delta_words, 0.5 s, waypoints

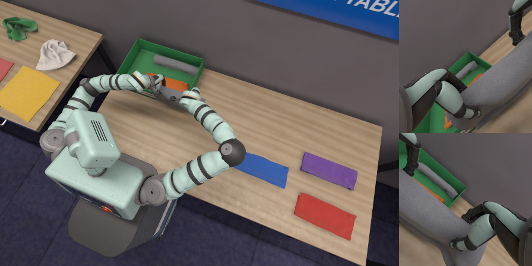R -33 958 524, -13 99 5, 40 0 92, 31, tips 14 6 104, 21 51 106, 4 50 106. L -182 959 587, 13 99 -5, -39 1 -92, 32, tips 12 -5 104, 13 -49 105, 2 -50 106. Base. Camera 1122, 0 94 34, 100 0 0

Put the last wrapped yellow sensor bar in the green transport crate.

R left 43 down 3 away 104 tipaway 5 tipright 2 close 15t501529495i495481493m499489496 L left 43 down 3 away 104 tipaway 4 tipright 2 close 15t502471495i503516493m501510495 B500500500
